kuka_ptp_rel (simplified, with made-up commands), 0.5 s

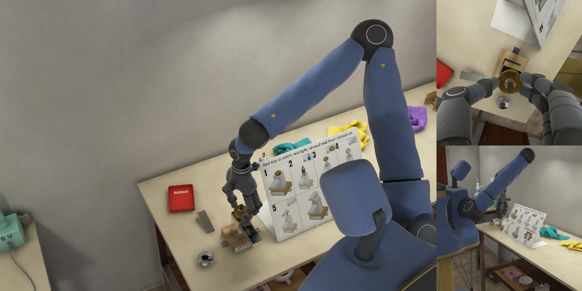R joints 138 20 -118 129 -55 30 6, 540 -14 155, 0 -1 -100, -98 -19 0, 38, tips 0 -31 175, 15 30 177, -15 30 178. Torso joints 524. Camera -303 623 1316, 64 -42 -64, -56 -83 -2

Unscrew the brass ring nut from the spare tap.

PTP_REL {A1 2.63, A2 -1.30, A3 -3.02, A4 0.26, A5 4.04, A6 0.49, A7 -51.43}
GRIP(22.9)
